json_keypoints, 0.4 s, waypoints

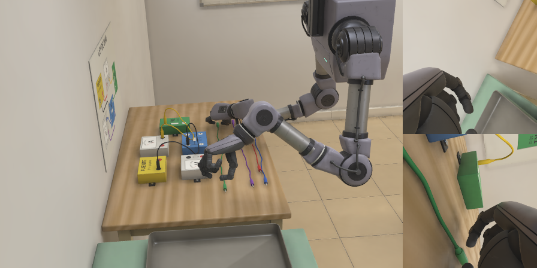R 403 -457 15, 1 -72 -70, 95 -20 23, 11, tips 16 28 109, 22 65 110, 5 43 74, -11 40 66, -27 37 60. L 460 362 205, 21 38 -90, -96 24 -12, 10, tips 15 -29 108, 22 -64 109, 5 -44 74, -11 -40 66, -27 -38 59. Base. Camera 505 1578 918, -1 -91 -42, -100 4 -6
{"right": {"points": [400.9, -371.1, 98.3, 388.1, -454.1, 11.2, 417.2, -460.4, 18.3], "thumb": [15.6, 28.4, 108.7], "index": [22.5, 64.7, 109.8], "middle": [5.0, 43.4, 74.3], "ring": [-11.3, 40.0, 66.0], "little": [-27.0, 37.5, 59.6]}, "left": {"points": [435.0, 317.0, 313.5, 445.4, 365.8, 203.3, 474.7, 358.4, 207.0], "thumb": [15.0, -28.5, 108.1], "index": [22.5, -64.3, 109.3], "middle": [5.0, -43.6, 73.9], "ring": [-11.3, -40.1, 65.8], "little": [-27.1, -37.8, 59.3]}, "base": [0.0, 0.0, 0.000]}

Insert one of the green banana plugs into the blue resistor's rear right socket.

{"right": {"points": [400.6, -370.4, 83.3, 392.8, -455.5, -1.6, 413.9, -459.8, 3.7], "thumb": [15.6, 32.4, 108.7], "index": [21.7, 56.6, 109.9], "middle": [5.0, 43.4, 74.4], "ring": [-11.5, 39.9, 65.7], "little": [-27.0, 37.5, 59.7]}, "left": {"points": [435.4, 316.7, 313.3, 445.7, 365.5, 203.1, 475.2, 358.0, 206.8], "thumb": [14.3, -27.8, 108.1], "index": [22.6, -65.0, 109.4], "middle": [5.0, -43.6, 74.0], "ring": [-11.5, -40.0, 65.3], "little": [-26.9, -38.1, 58.9]}}
